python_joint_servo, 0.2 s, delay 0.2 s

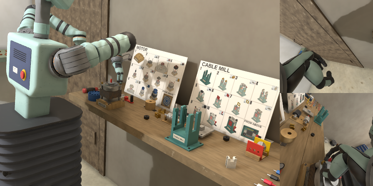R joints 108 17 -98 68 -116 138 -43, 452 -23 128, 0 0 -100, -54 -84 0, 2, tips 14 29 91, 17 47 92, 6 38 53. L joints 119 86 -124 115 -139 87 -92, 481 402 153, 0 0 -100, -55 -83 0, 9, tips 15 -24 91, 14 -55 92, 5 -36 62. Torso joints 253. Base. Camera -532 -1280 612, 64 70 -32, 75 -66 6
right.servo_j([1.890, 0.300, -1.706, 1.180, -2.026, 2.416, -0.752])
right.gripper.move(0.002)
right.move_thumb(0.014, 0.029, 0.091)
right.move_index(0.017, 0.047, 0.092)
right.move_middle(0.006, 0.038, 0.053)
left.servo_j([2.068, 1.494, -2.168, 2.013, -2.427, 1.511, -1.609])
left.gripper.move(0.009)
left.move_thumb(0.015, -0.024, 0.091)
left.move_index(0.014, -0.055, 0.092)
left.move_middle(0.005, -0.036, 0.062)
torso.move(0.253)
base.move(0.000, 0.000, 0.000)

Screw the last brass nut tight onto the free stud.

right.servo_j([1.639, 0.391, -1.348, 1.069, -1.927, 2.383, 0.091])
right.gripper.move(0.000)
right.move_thumb(0.016, 0.038, 0.086)
right.move_index(0.017, 0.038, 0.087)
left.servo_j([2.068, 1.493, -2.168, 2.013, -2.427, 1.510, -1.609])
